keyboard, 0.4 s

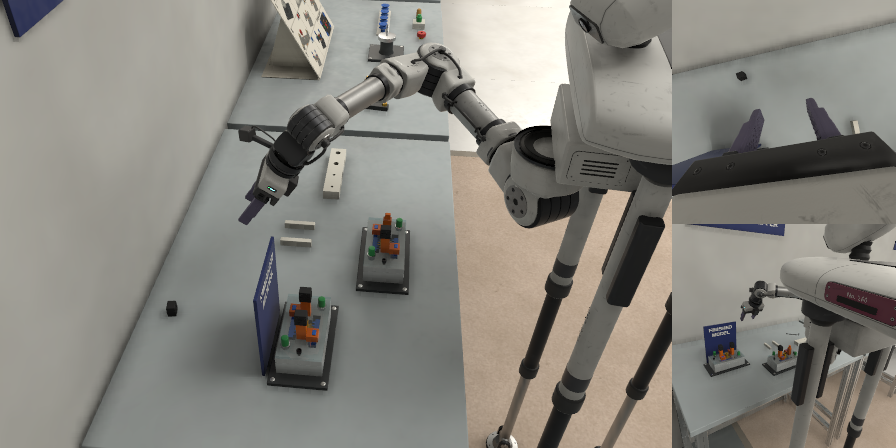R -169 769 965, -56 83 4, 7 0 100, 60. Base. Camera 952, 0 64 76, 100 0 0

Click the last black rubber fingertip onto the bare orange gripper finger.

> a70 f20 s52 q3 l6
